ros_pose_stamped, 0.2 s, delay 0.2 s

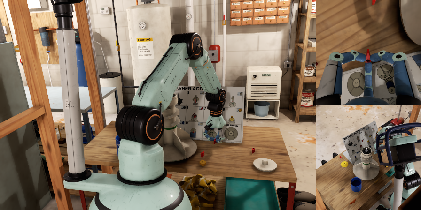R 483 -207 754, 5 0 -100, 81 59 5, 11, tips 0 -14 132, 11 7 132, -12 7 132. Base. Camera -775 -281 1409, 90 26 -33, 26 -96 -7
pose: {position: {x: 0.4826, y: -0.2074, z: 0.7536}, orientation: {x: 0.454, y: 0.891, z: 0.013, w: 0.024}}
gripper: {position: 0.0111}
thumb: {thumb_x: 0.0000, thumb_y: -0.0141, thumb_z: 0.1318}
index: {index_x: 0.0112, index_y: 0.0066, index_z: 0.1318}
middle: {middle_x: -0.0118, middle_y: 0.0067, middle_z: 0.1317}
base: {forward: 0.0000, left: 0.0000, turn_left: 0.000}

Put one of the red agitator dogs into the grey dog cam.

pose: {position: {x: 0.4758, y: -0.1724, z: 0.8569}, orientation: {x: 0.439, y: 0.898, z: 0.015, w: 0.021}}
gripper: {position: 0.0000}
thumb: {thumb_x: 0.0000, thumb_y: -0.0129, thumb_z: 0.1311}
index: {index_x: 0.0082, index_y: 0.0046, index_z: 0.1308}
middle: {middle_x: -0.0102, middle_y: 0.0060, middle_z: 0.1309}
base: {forward: -0.0001, left: 0.0000, turn_left: 0.000}
